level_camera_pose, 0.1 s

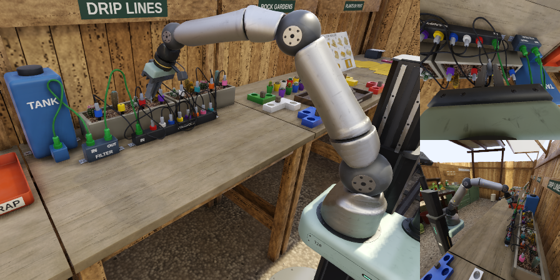R -202 303 881, -44 88 20, -53 -8 -85, 12. Camera 495, 1 48 88, 100 -2 0
R450576470456588520447492415012

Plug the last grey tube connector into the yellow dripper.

R437575476440575528454496412000
